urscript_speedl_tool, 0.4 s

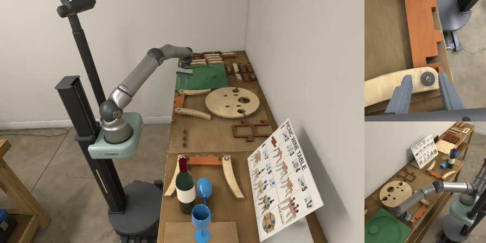R -61 841 1468, -21 90 -37, -97 -16 16, 36. Base. Camera 929, -5 62 78, 100 8 0

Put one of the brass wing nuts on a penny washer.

speedl(in_tool([0.157, -0.107, 0.051, 0.09, -0.17, -0.20]), a=5)
rq_move(172)
set_base([0.000, 0.000, 0.000])
